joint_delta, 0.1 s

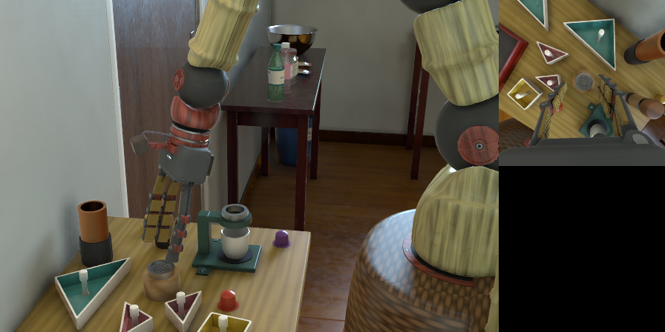R joints 1 22 6 128 43 17 88, 513 46 102, 18 20 -96, 76 -65 1, 67. Torso joints 268. Camera 24 895 646, 34 -86 -39, -93 -37 0

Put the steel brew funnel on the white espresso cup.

R502499501501501500497500
